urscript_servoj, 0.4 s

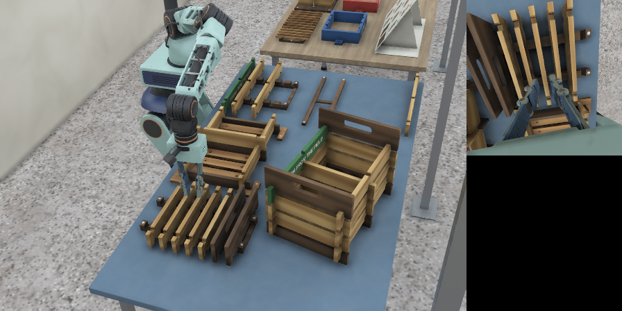R joints 42 66 -52 60 48 73 -2, 306 -587 916, -1 -1 -100, -100 -10 1, 26. Torso joints 373. Base. Camera 898 -1630 1944, -32 73 -61, 93 35 -7
servoj([0.7270, 1.1530, -0.9029, 1.0468, 0.8367, 1.2707, -0.0413])
rq_move(206)
set_torso([0.373])
set_base([0.000, 0.000, 0.0000])

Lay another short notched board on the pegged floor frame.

servoj([0.7793, 1.2145, -0.8958, 0.9426, 0.8574, 1.2857, 0.0658])
set_base([0.000, 0.000, 0.0001])
